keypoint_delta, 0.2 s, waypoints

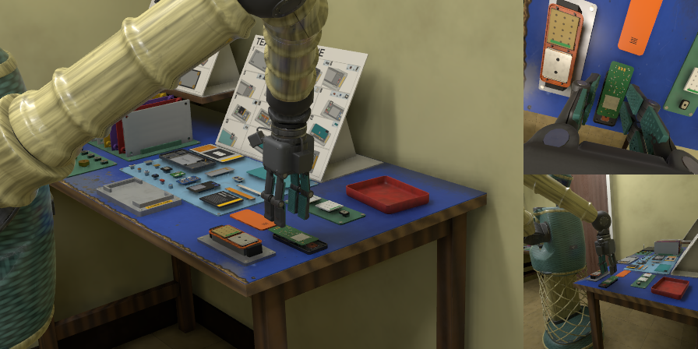R 13 582 1509, -7 99 10, 80 0 60, 43. Base. Camera 645, -2 32 95, 100 6 0

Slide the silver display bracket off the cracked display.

R438493439456475566449475560 B501500500
